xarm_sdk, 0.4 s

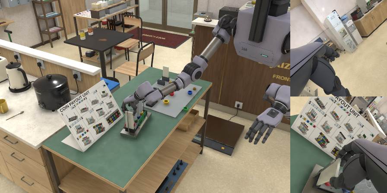R 651 -409 182, 0 -3 -100, 37 -93 3, 42, tips 14 19 124, 24 82 125, 5 69 123, -12 43 56, -28 40 51. L 470 294 367, 34 -3 -94, -94 -3 -33, 96, tips 15 12 123, 26 -105 124, 5 -106 125, -16 -106 122, -40 -102 103. Base. Camera 1349 686 1116, -51 -68 -53, -79 61 -3
right.set_servo_cartesian([650.9, -409.4, 182.2, 178.5, 0.4, 21.9])
right.set_gripper_position(369)
right.move_thumb(14.4, 18.9, 124.2)
right.move_index(23.7, 81.8, 125.3)
right.move_middle(5.0, 69.4, 123.4)
right.move_ring(-11.8, 43.1, 56.0)
right.move_little(-27.7, 40.1, 51.1)
left.set_servo_cartesian([470.4, 293.6, 367.0, -160.4, -2.3, -89.2])
left.set_gripper_position(850)
left.move_thumb(15.0, 12.0, 123.1)
left.move_index(25.9, -105.4, 124.4)
left.move_middle(5.0, -106.2, 125.3)
left.move_ring(-16.1, -106.3, 121.7)
left.move_little(-39.7, -102.0, 103.2)
base.move(0.0, 0.0, 0.0)

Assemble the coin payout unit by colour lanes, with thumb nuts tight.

right.set_servo_cartesian([652.4, -411.3, 173.3, 179.2, 0.2, 21.9])
right.set_gripper_position(237)
right.move_thumb(16.7, 33.7, 121.3)
right.move_index(22.6, 66.8, 123.4)
right.move_middle(5.0, 68.9, 123.4)
right.move_ring(-11.7, 43.2, 56.0)
right.move_little(-27.5, 40.2, 51.1)
left.set_servo_cartesian([470.4, 293.5, 367.0, -160.4, -2.4, -89.3])
base.move(-0.1, -0.1, 0.0)
